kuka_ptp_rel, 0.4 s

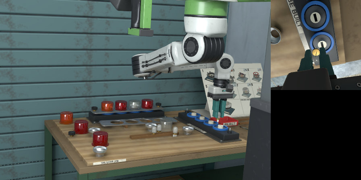R joints -14 72 94 127 -74 -98 -108, 530 -243 107, 0 0 -100, -7 -100 0, 18. Torso joints 483. Base. Camera -745 737 511, 89 -41 -20, -41 -91 5

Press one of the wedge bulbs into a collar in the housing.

PTP_REL {A1 2.07, A2 -1.27, A3 0.25, A4 -1.88, A5 1.60, A6 0.19, A7 -3.41}
GRIP(9.1)
